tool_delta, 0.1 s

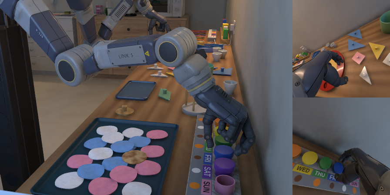R 167 325 580, -1 100 3, 92 2 -39, 43, tips 15 16 124, 24 75 126, 6 75 125, -10 42 56, -22 41 51. L 60 241 1479, 0 100 0, -99 0 -13, 49, tips 15 -15 124, 24 -79 125, 6 -79 125, -10 -40 66, -21 -39 60. Base. Camera 384, 0 35 94, 100 1 0

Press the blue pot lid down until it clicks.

R500486493499499500505t500498500i500503500m500504500r500499504l500499503 L500500500500500500499t500500500i500500500m500500500r500500499l499500499 B500500500
